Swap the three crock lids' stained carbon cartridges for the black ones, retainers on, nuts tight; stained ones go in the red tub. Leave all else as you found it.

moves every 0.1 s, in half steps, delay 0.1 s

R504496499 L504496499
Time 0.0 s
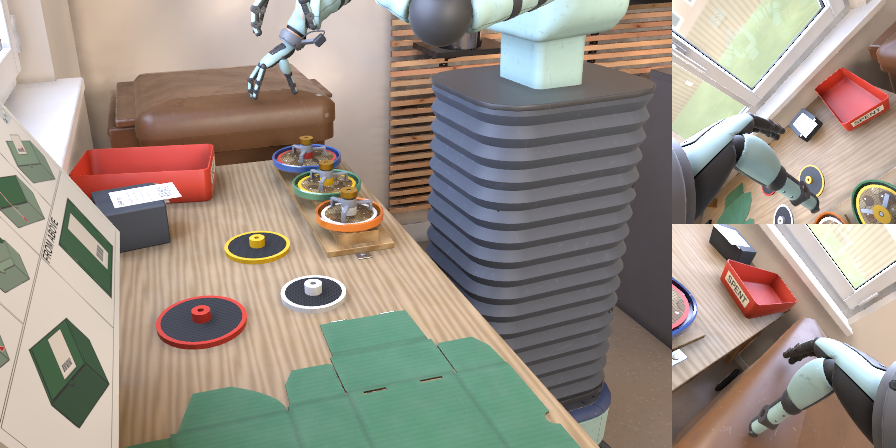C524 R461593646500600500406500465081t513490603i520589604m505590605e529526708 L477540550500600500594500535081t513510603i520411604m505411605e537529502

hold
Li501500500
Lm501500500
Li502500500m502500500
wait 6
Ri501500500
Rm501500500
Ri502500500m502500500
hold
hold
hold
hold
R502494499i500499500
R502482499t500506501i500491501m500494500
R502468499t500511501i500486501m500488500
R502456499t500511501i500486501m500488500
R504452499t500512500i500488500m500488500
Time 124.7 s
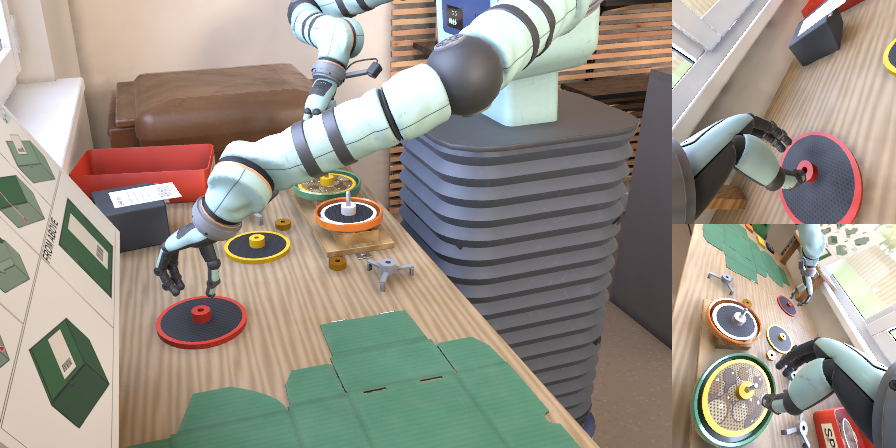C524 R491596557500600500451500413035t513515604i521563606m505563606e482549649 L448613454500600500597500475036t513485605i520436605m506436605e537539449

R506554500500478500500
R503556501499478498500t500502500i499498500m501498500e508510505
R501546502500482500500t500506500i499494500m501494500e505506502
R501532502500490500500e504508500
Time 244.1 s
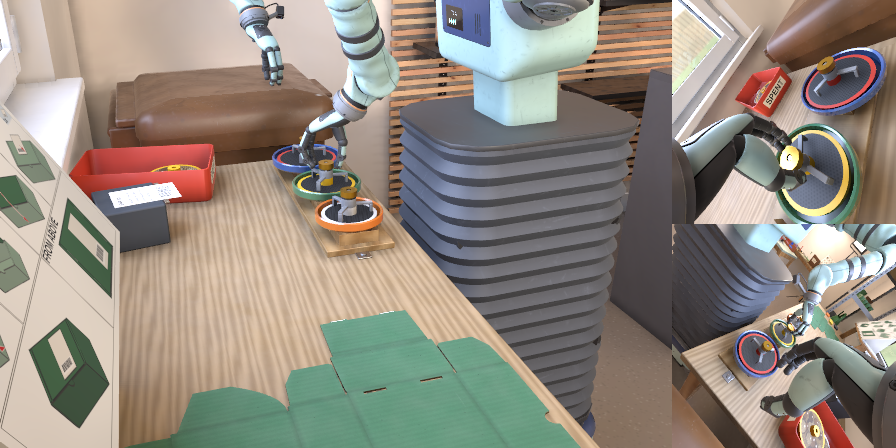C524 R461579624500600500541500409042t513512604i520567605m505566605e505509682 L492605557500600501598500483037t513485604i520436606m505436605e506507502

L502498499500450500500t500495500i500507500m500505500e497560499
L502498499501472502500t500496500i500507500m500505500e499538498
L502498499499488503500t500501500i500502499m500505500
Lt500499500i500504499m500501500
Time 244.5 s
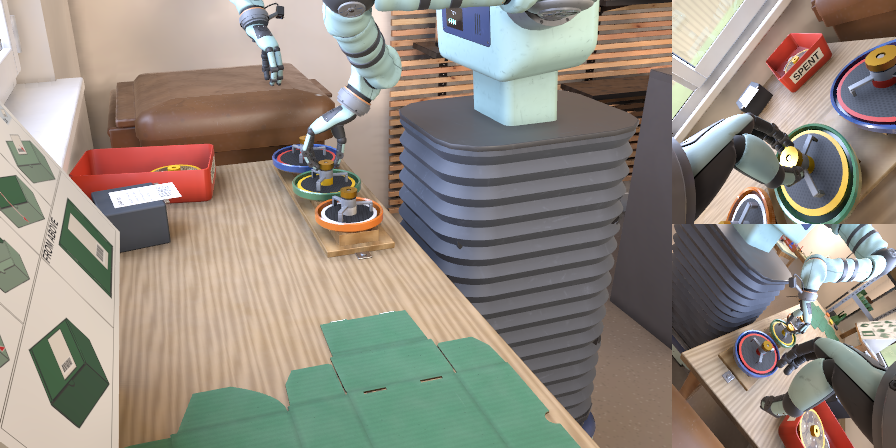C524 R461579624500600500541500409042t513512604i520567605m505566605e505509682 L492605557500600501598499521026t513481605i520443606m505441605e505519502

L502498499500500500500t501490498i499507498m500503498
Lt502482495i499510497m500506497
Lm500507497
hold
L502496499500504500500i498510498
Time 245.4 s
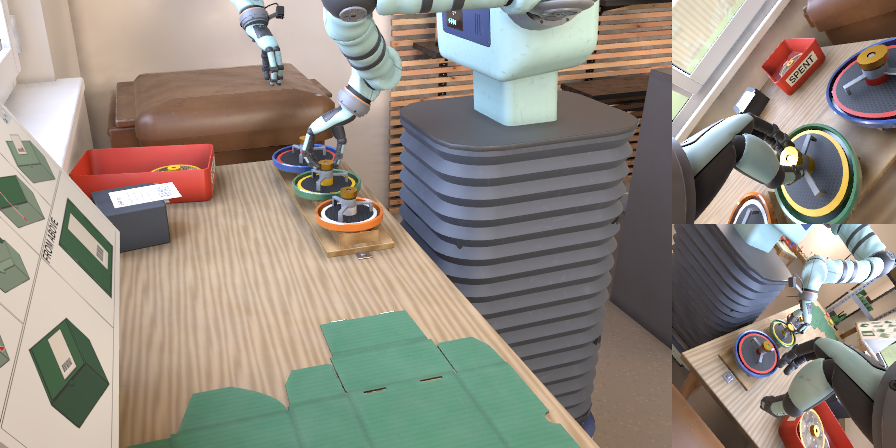C524 R461579624500600500541500409042t513512604i520567605m505566605e505509682 L492605557500600500599500511022t514480604i520445606m505444605e505519499

L504498499500544500500t499479493i498513495m500508497
L504496499502540499500t497478493m500508497
L504496499503524501500
Lt496479493
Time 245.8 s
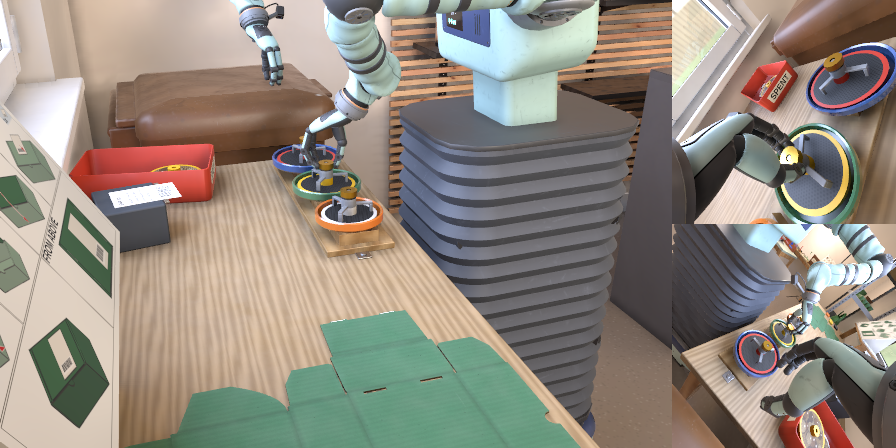C524 R461579624500600500541500409042t513512604i520567605m505566605e505509683 L492605557500600500598500479022t517479604i520445606m505445605e506518491

L503496501500502500500
hold
Lt495479493
Lt495484495i499510497m500506498
Lt498494499i500504499m500502499
Lt500501500i500499500m500499500
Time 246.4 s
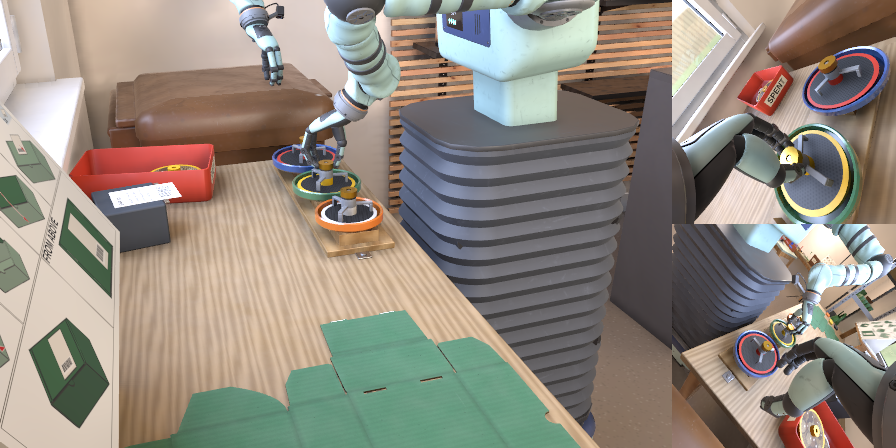C524 R461579624500600500541500409042t513512604i520567605m505566605e505509683 L492605557500600500597500476023t517480605i520444606m505444605e507519490

Lt500501500i500499500m500499500
Lt500502500i500498500m500498500
L503498497t500502500i500498500m500498500
Lt499504500i500494500m500495500
Lt498503500
Lt497501500i500497499
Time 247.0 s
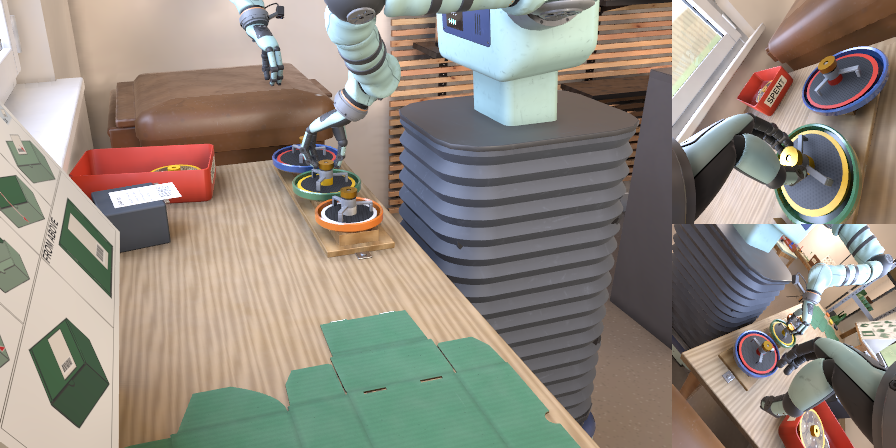C524 R462579624500600500541500409042t513512604i520567605m505566605e505509683 L492605557500600500597500475029t517483605i520441606m505441605e507518490

hold
Lt498499500
hold
Lt499500500
Lt499500500
hold
Lt500503500i500497500m500497500
L502494499t500504500i500495500m500495500
L502492499t500504500
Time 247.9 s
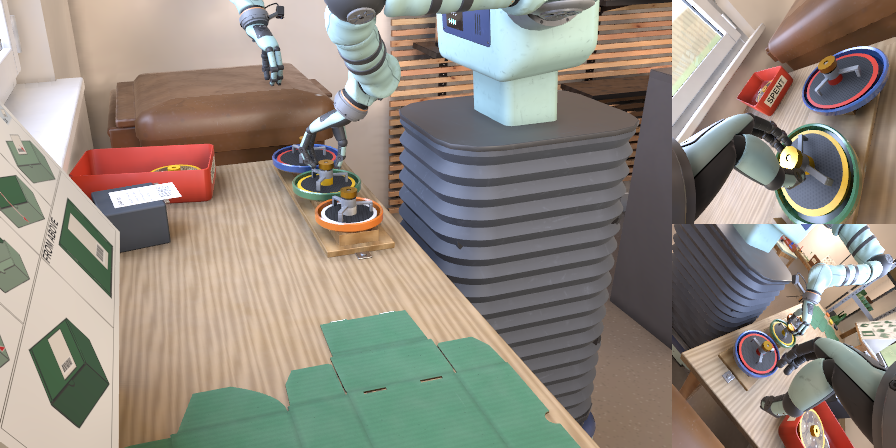C524 R462579624500600500541500409042t513512604i520567605m505566605e505509683 L492605557500600500597500475034t513484605i520437605m505437605e507518490

L502482499500504500500
L504468499500510500500
L505454496500522500500e507452485
L506444493500530500500e512438476
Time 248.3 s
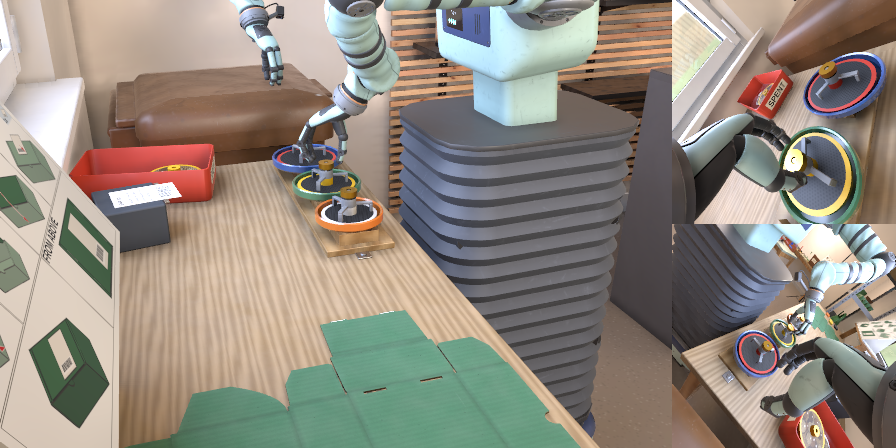C524 R461579624500600500541500409042t513512604i520567605m505566605e505509683 L492601557500600500596500472042t513488605i520433605m505433605e507515489

L513436478500534500500e523434459
L524434461500534500500e534430442
L532442450500534500500
L537454444500534500500
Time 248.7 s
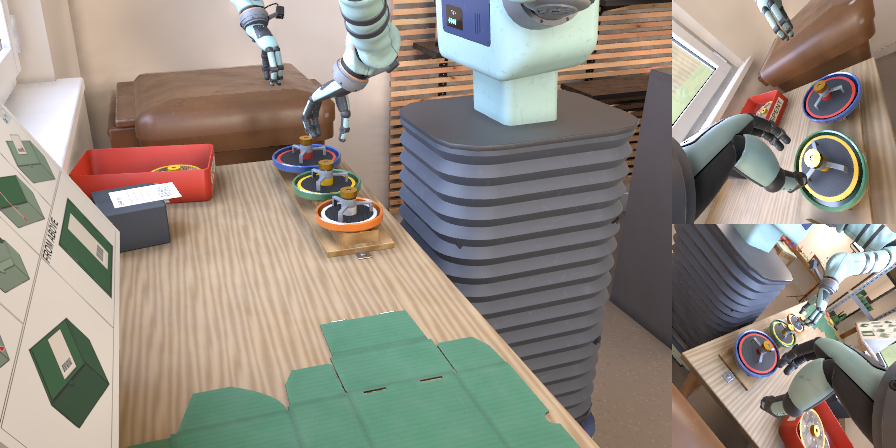C524 R461579624500600500541500409042t513512604i520567605m505566605e505509682 L495588553500600500586500449042t513488605i520433605m505433605e512500480

L534470447499534498500
L528482455499532498500
L520494469500522500500
L513502482500512500500
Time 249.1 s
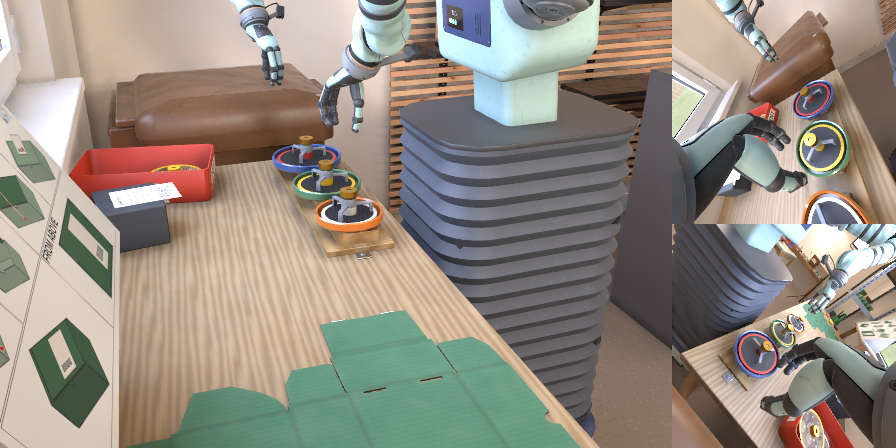C524 R462579624500600500541500409042t513512604i520567605m505566605e505509683 L502581542500600500570500429042t513488605i520433605m505433605e523491466

L507502491
hold
L504498499
hold
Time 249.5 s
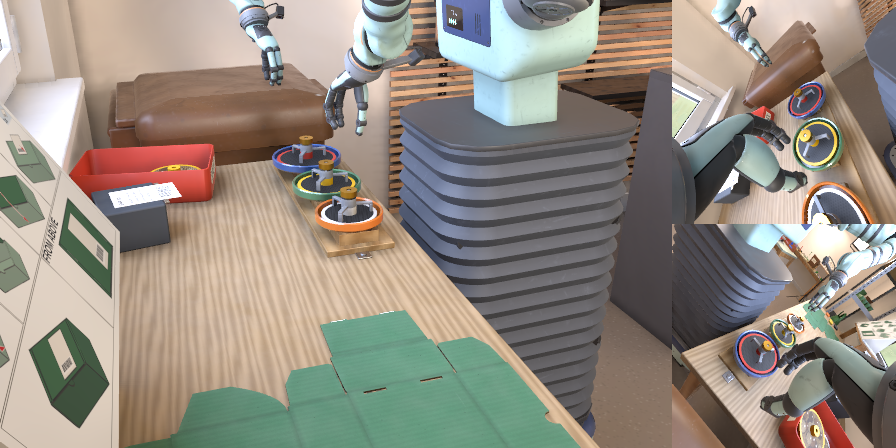C524 R461579624500600500541500409042t513512604i520567605m505566605e505509683 L503581539500600500566500425042t513488605i520433605m505433605e525491464

hold
hold
hold
hold
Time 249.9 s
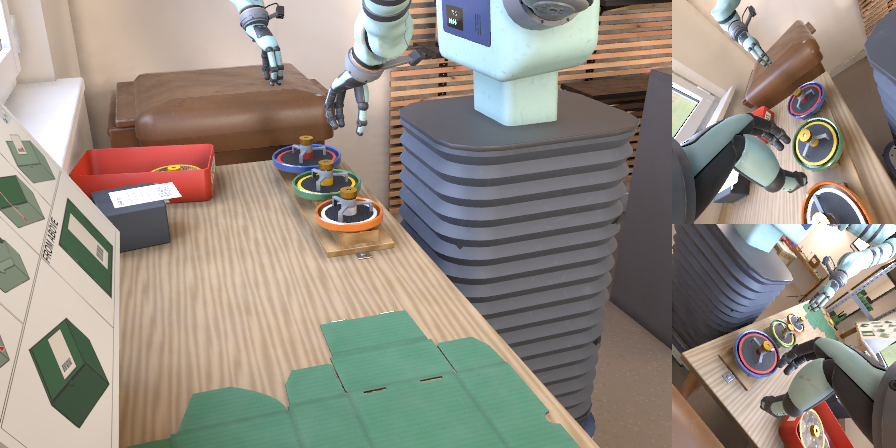C524 R462579624500600500541500409042t513512604i520567605m505566605e505509683 L503581539500600500566500425042t513488605i520433605m505433605e525491464

hold
hold
hold
hold
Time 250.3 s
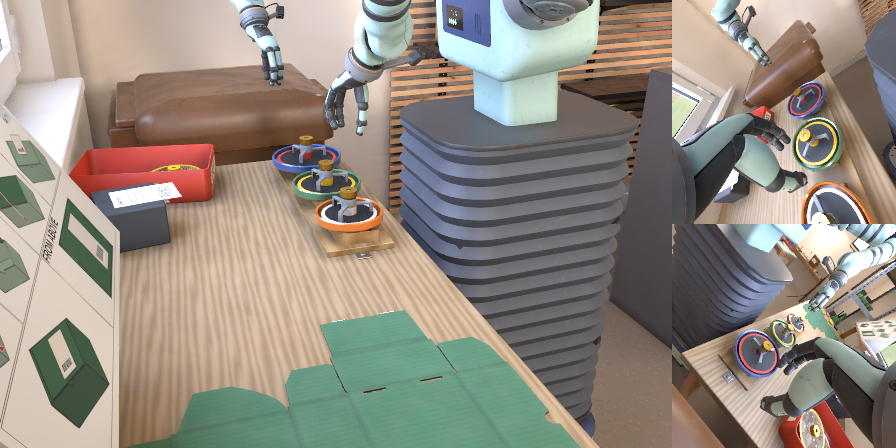C524 R461579624500600500541500409042t513512604i520567605m505566605e505509683 L503581539500600500566500425042t513488605i520433605m505433605e525491464

done
